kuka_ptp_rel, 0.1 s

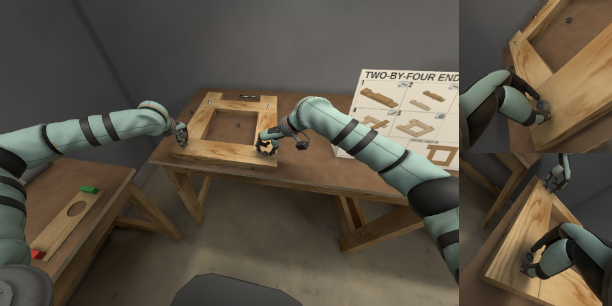R joints 76 38 -51 83 109 -79 -2, 561 -23 55, 0 -1 -100, 22 98 -1, 15, tips 12 20 105, 13 58 106, 6 37 62. L joints 70 78 -61 110 77 -74 83, 562 287 54, 0 -1 -100, -100 -7 0, 15, tips 13 -20 105, 12 -58 105, 6 -36 62. Torso joints 202. Base. Camera 171 18 461, 66 15 -74, 19 -98 -3

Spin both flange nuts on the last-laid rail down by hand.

R: PTP_REL {A1 1.71, A2 -2.92, A3 0.40, A4 -6.81, A5 7.15, A6 -7.57, A7 -9.78}
L: PTP_REL {A1 2.16, A2 -2.65, A3 -1.87, A4 -0.79, A5 2.46, A6 -9.47, A7 13.79}
L: GRIP(14.2)
